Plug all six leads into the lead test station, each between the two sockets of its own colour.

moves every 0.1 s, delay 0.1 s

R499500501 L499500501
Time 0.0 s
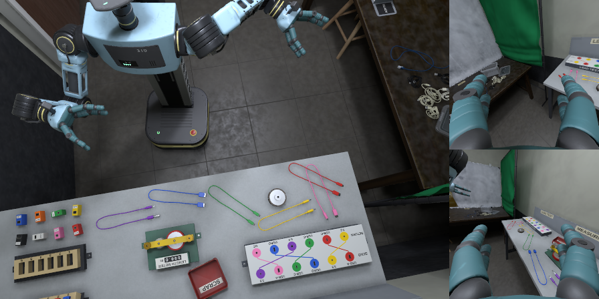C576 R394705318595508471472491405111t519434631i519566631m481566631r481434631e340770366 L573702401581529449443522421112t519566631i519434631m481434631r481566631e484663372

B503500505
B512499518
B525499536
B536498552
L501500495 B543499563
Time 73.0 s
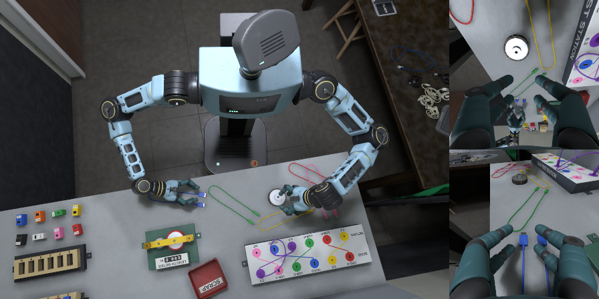C576 R468791274590543492491501400033t519475631i519525631m481524631r481476631e402742349 L557762266463593499502500400033t519525631i519476631m481475631r481524631e629731320

R508520501498500484500
R507519501499500491500
R505514501
hold
hold
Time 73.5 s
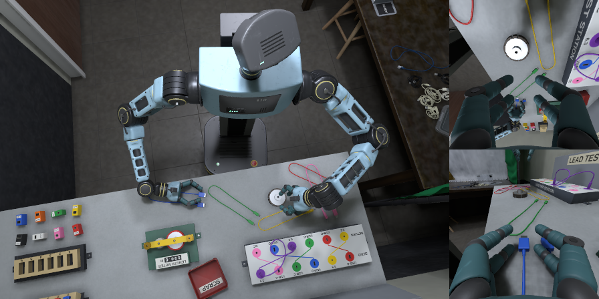C576 R471797274596526491491500400033t519475631i519525631m481524631r481476631e409751348 L558762266463593499502500400033t519525631i519476631m481475631r481524631e629731319

hold
hold
R501500502500501500500t500505500i500495500m500496500r500504500
R502499502t500509498i500487497m500487497r500513497
Rt500521492i500469487m500469487r500531487
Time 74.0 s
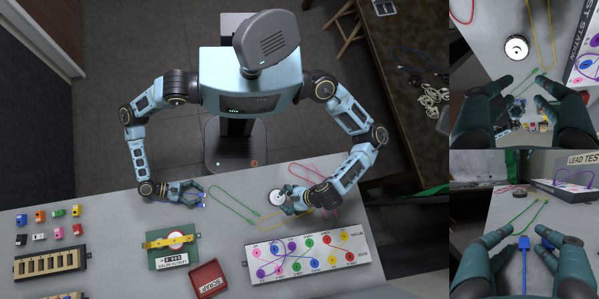C576 R471797274596525490490500401025t519480631i519521631m481522631r481479630e409751349 L558762266462593499502500400033t519525631i519476631m481475631r481524631e629731319

R502499501500501501500t500530484i500457473m500456473r500543473
R501501501t500495502i500508503m500505502r500495502
R501502501r500493503
R500503501500500500500i500517507m500507503r500492503
Rt500494502m500506502
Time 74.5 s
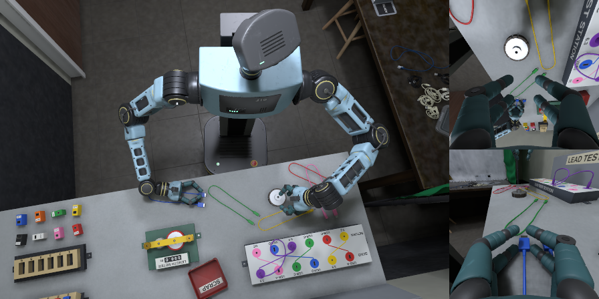C576 R471797274596526489489500401018t519482630i519516630m481518630r481483630e409751349 L558762266462593499502500400033t519525631i519476631m481475631r481524631e629731319

Rm500506502r500493502
hold
Rm500506502r500493502
R501503502m500506502r500492502
Rt500505500i500495500m500498501r500501502
Rm500496500r500503501
Rt500505500i500495500m500495500r500504500
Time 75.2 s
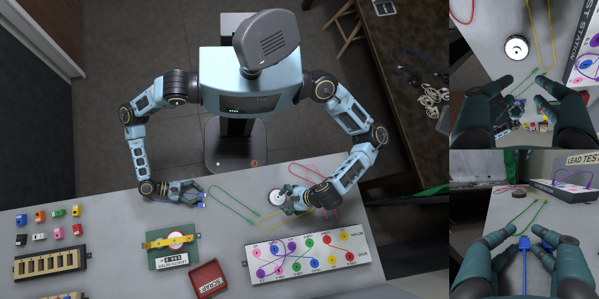C576 R471797275596525489489500401017t519483631i519517631m481519632r481482631e409751349 L557762266462593499502500400033t519525631i519476631m481475631r481524631e629731319

Rt500505500i500495500m500493499r500506500
Rt500505500i500495500
Rt500505500i500495500m500493499r500506499
Rt500505500i500495500m500498499r500502499
Rt500505500i500495500r500501499
